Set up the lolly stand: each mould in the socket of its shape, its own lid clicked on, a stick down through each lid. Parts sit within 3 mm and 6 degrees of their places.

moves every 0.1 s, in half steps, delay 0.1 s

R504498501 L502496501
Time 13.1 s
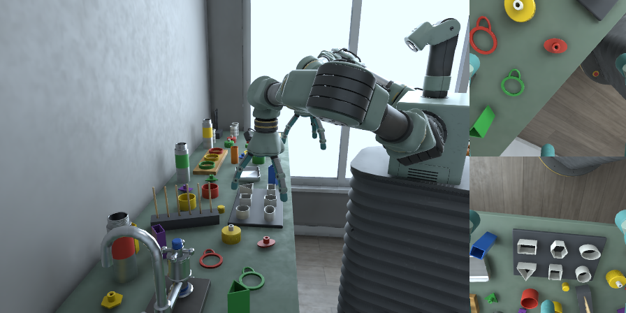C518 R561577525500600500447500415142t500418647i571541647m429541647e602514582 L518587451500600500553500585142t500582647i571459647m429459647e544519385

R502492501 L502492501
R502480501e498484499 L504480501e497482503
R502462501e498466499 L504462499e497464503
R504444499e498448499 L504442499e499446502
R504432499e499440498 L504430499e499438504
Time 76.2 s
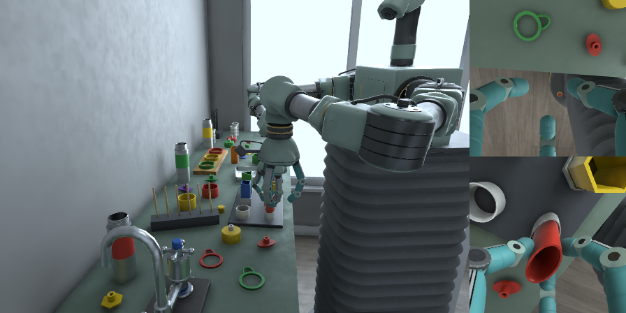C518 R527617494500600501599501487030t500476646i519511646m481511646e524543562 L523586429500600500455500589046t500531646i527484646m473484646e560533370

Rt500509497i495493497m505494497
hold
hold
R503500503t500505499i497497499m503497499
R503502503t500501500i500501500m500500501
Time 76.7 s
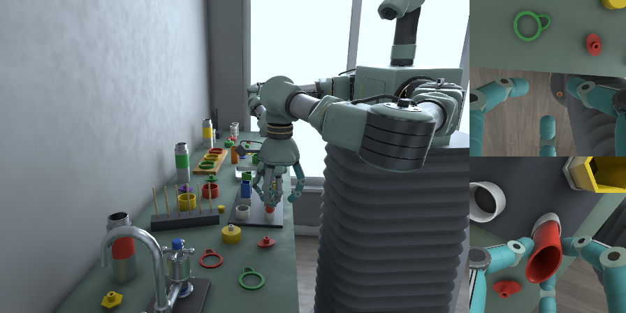C518 R527617494499600501599501487030t500475647i520511646m481511646e524543562 L524586429500600500455500589046t500531646i527484646m473484646e560533370

Rt500499500i501501500m499501500
R502498501t500497500i502501500m497501500
R501474502t500496500i504501500m496501500
R500444506t500492499i508504500m492504500
R497418526t500495499
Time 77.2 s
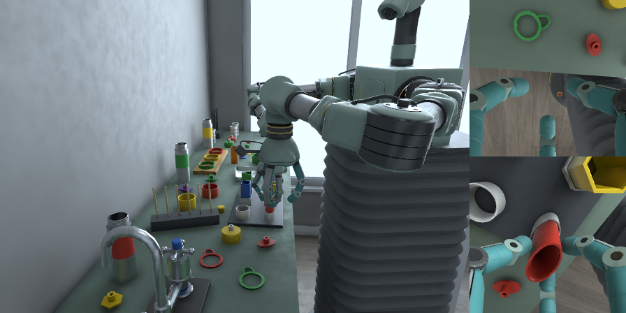C518 R527616494500600501599501487037t500472647i522512646m477512646e524543562 L523586429500600500455500589046t500531646i527484646m473484646e560533370

R494408552500502500500t500498500i503503500m497503500
R485424587500504500500t500496500i505503500m495503500
R480450614500504500500
R475476632500504500500t500497500
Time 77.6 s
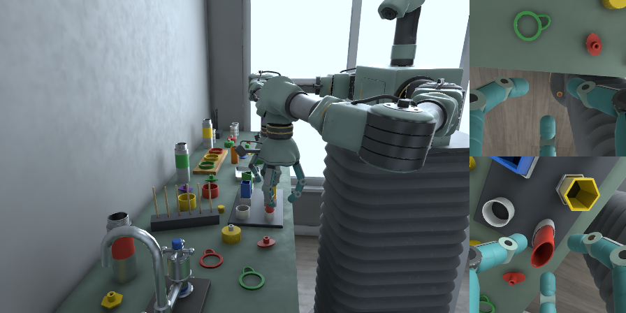C518 R525602503499600501599501485050t500466646i529516646m471516646e525533570 L524586429500600500455500589046t500531646i527484646m473484646e560533370

R474490638500504500500m498501500
R472498639500504500500
R474500638500504500500
R474502638500504500500
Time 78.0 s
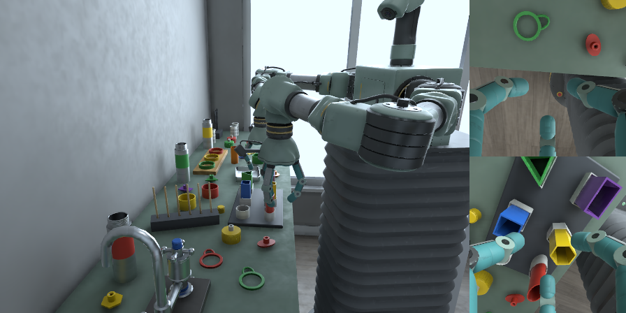C518 R520601526499600500599501483056t500464646i531518646m469518646e533530591 L523586429500600500455500589046t500531646i527484646m473484646e560533370

R474502638500504500500
R474502638500504500500e573492590
R472502639501504502500
R474502638501504502500
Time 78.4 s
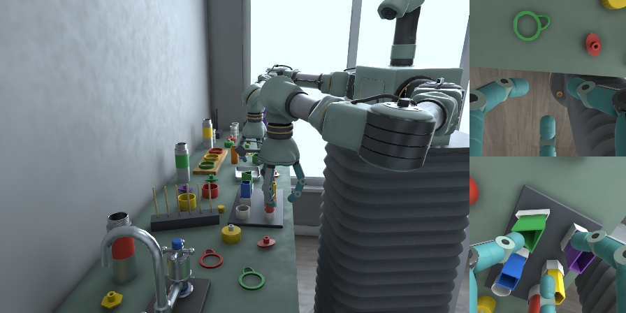C518 R516601549500600500598500481056t500464646i531518646m469518646e545530610 L524586429500600500455500589046t500531646i527484646m473484646e560533370

R474502638502506499500
R474502636
R474500636500504500500
R474502636500504500500
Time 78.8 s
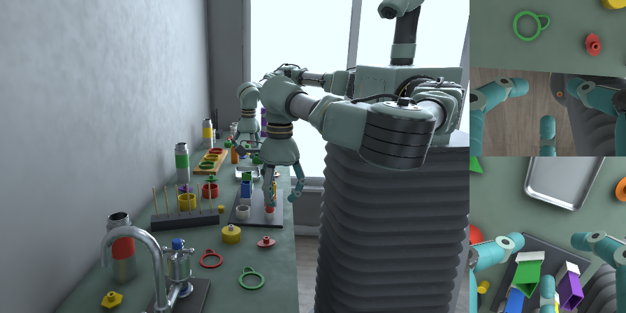C518 R511602573500600500598500478056t500464646i531518646m469518646e558529622 L524586430500600500455500589046t500531646i527484646m473484646e560533370

R474500636501504502500
R472500637502504501500
R474500636502504501500
R474502636500504500500
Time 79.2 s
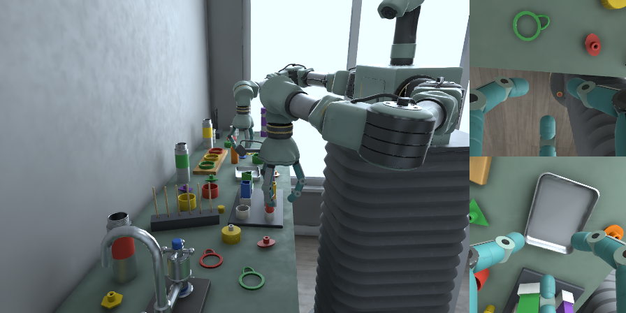C518 R506603596499600500597501476056t500464646i531518646m469518646e567530628 L524586430500600500455500589046t500531646i527484646m473484646e560533370

R474502636500504500500
R474502638500504500500
R474502636502504501500
R475504632502504501500
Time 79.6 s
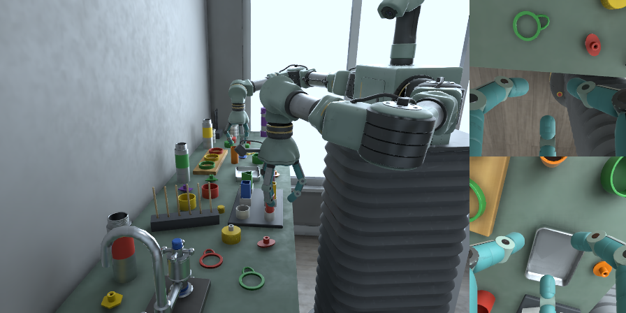C518 R501603620500600499596500474056t500464646i531518646m469518646e570531630 L523586430500600500455500589046t500531646i527484646m473484646e560533370

R476508623502504501500
R480512601
R488516574
R493510541501502502500
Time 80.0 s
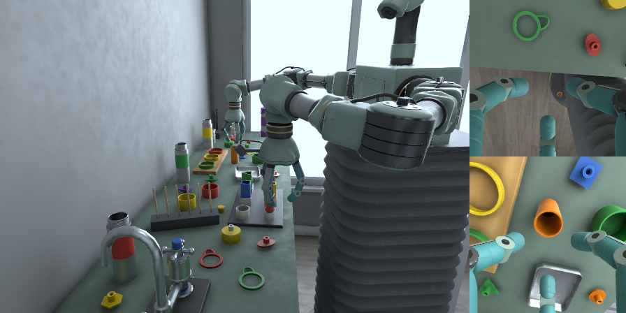C518 R497606640500600500596500472056t500464646i531518646m469518646e567533628 L523586430500600500455500589046t500531646i527484646m473484646e560533370

R499504517
hold
hold
hold
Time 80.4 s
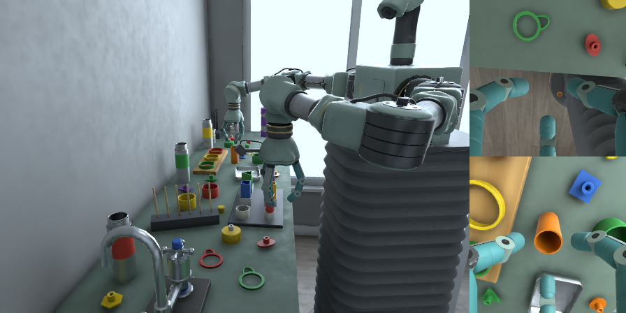C518 R496607644499600500596501471056t500464646i531518646m469518646e564534626 L524586430500600500455500589046t500531646i527484646m473484646e560533370

hold
R503514497501500498500t500501500i498499500m502499500
R505534495t500505499i494497499m507497499
R505550495t500501500i499500500m502499500
R503554495t500504499i495497499m505497499
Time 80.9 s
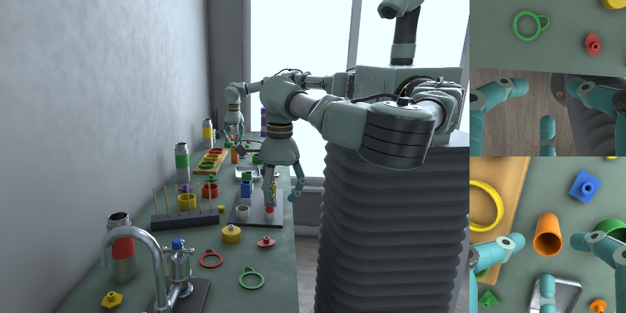C518 R496609644500600500596500471052t500466646i529517646m470517646e564535626 L524586430500600500455500589046t500531646i527484646m473484646e560533370

R503546497t500503501i497498501m503498501
R503536497
R503520497t500503501i497499501m503498501
Rt500505500i496498500m505497500
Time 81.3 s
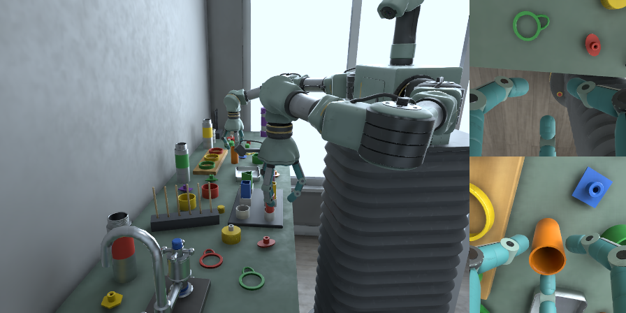C518 R496618643500600500596500471043t500470647i526515646m475514647e562540625 L523586430500600500455500589046t500531646i527484646m473484646e560533370

Rt500505500i495497500m505497500
Rt500505500i495497500m505497500
Rt500501500i499500500m501499500
Rt500504498i495497497m505497497
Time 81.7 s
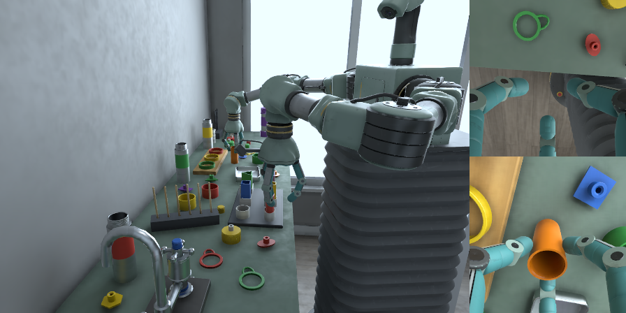C518 R496620643500600500596500471035t500474647i522513647m479512647e562540625 L524586430500600500455500589046t500531646i527484646m473484646e560533370

Rt500507497i491495496m510495495
Rt500508497i490494495m511494495
R504484499m510495496e491488496
R504460499
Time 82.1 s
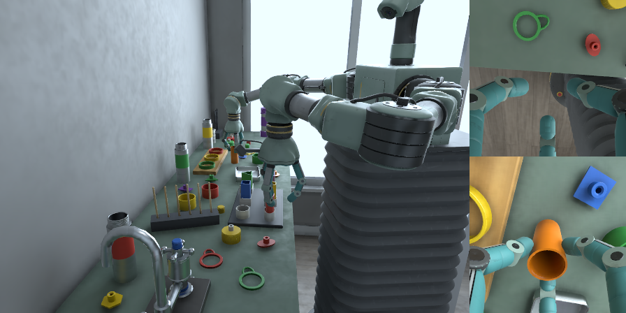C518 R496620643500600500596500471033t500475646i521512646m480512646e562540625 L523586430500600500455500589046t500531646i527484646m473484646e560533370

R503428497m509495496
R503396495500496500500
R504378484
R505370467500494500500
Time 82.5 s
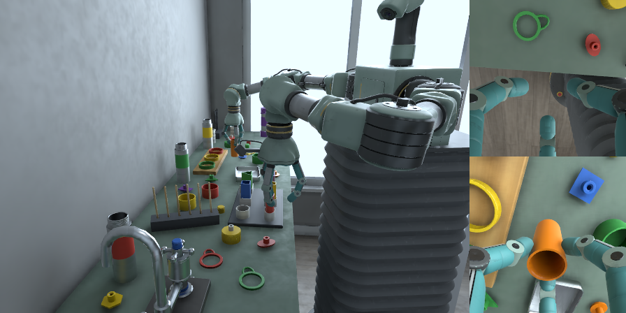C518 R496608643500600500596500472033t500475646i521512646m480512646e564535626 L523586430500600500455500589046t500531646i527484646m473484646e560533370

R506382440500494500500
R507402413502494499500
R509430390502494499500
R510456373500494500500
